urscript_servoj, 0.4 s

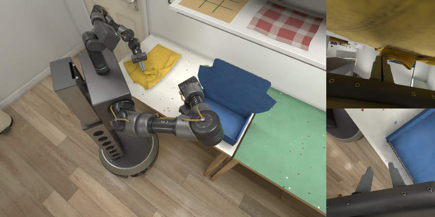R joints 126 42 -116 134 -71 19 80, 401 -270 136, 0 0 -100, 98 17 0, 37. L joints 91 83 -126 128 -19 32 -137, 310 252 43, -3 -92 -39, 100 -4 0, 2. Torso joints 607. Base. Camera 84 -675 1060, 19 47 -86, 92 -39 -1
servoj([2.2009, 0.7248, -2.0190, 2.3422, -1.2396, 0.3246, 1.3924]) # right
rq_move(169) # right
servoj([1.5822, 1.4446, -2.1996, 2.2426, -0.3256, 0.5630, -2.3957]) # left
rq_move(251) # left
set_torso([0.607])
set_base([0.000, 0.000, 0.0000])

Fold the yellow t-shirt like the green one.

servoj([1.5569, 1.4406, -2.2106, 2.2186, -0.3006, 0.5893, -2.4193]) # left
rq_move(255) # left
set_base([0.000, 0.000, 0.0001])
